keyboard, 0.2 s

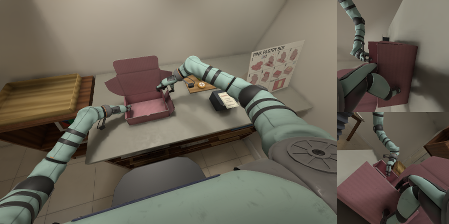R -15 483 434, -22 97 -3, -96 -22 -16, 35, tips 12 6 91, 13 69 91, 5 39 65. L -235 558 374, 6 75 66, -97 20 -13, 4, tips 13 -31 103, 18 -48 103, 4 -47 105. Base. Head -14 53. Camera 1398, 2 85 53, 100 -2 0

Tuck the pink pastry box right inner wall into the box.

R> a19 r4 s4 x7 thumb 0 2 -1 L> a1 x4
